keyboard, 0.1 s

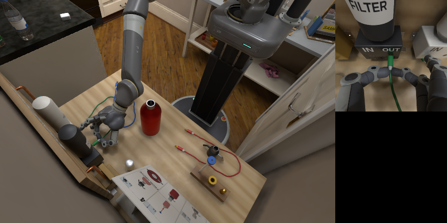R -241 738 303, -50 71 -49, -70 1 71, 0, tips 0 -16 155, 30 95 176, 0 8 158, -30 95 177. Camera 792, 7 84 54, 100 -8 0

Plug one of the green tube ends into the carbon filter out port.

> d4 w3 thumb 0 -8 5 index 0 12 -6 middle 0 13 10 ring 0 12 -7
